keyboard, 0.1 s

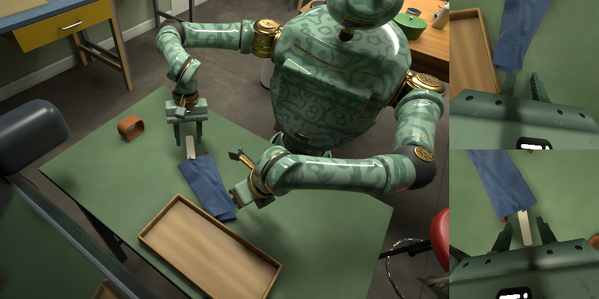R -66 591 530, 5 97 -25, -98 0 -19, 50. L 85 587 344, -20 94 28, 83 1 56, 30. Base. Camera 1505, 5 76 64, 100 -7 0

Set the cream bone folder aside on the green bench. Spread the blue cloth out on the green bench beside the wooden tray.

B -2 6 -0.8
